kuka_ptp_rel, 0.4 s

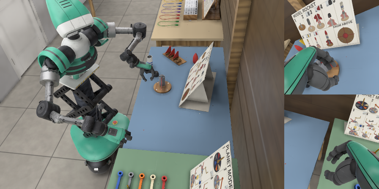R joints 59 54 -28 71 87 -70 -5, 625 -360 191, -4 41 -91, 98 20 4, 23, tips 15 28 124, 24 66 126, 6 66 126, -10 40 66, -22 39 59. L joints 87 42 -84 122 41 -106 116, 495 123 166, 14 -6 -99, -75 -65 -7, 22, tips 15 -28 124, 23 -64 125, 6 -65 125, -10 -40 65, -21 -39 59. Torso joints 210. Base. Camera 1194 -962 1193, -43 61 -67, 86 50 -10

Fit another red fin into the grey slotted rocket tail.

R: PTP_REL {A1 -0.08, A2 -0.06, A3 -0.04, A4 -0.09, A5 -0.01, A6 0.08, A7 -0.08}
L: PTP_REL {A1 -2.61, A2 10.53, A3 0.24, A4 4.72, A5 -0.25, A6 -3.67, A7 11.03}
L: GRIP(23.3)
L: SET_thumb({thumb_x 0.0, thumb_y 2.0, thumb_z 0.1})
L: SET_index({index_x 0.0, index_y -1.8, index_z 0.0})
L: SET_ring({ring_x 0.0, ring_y -0.9, ring_z 0.1})
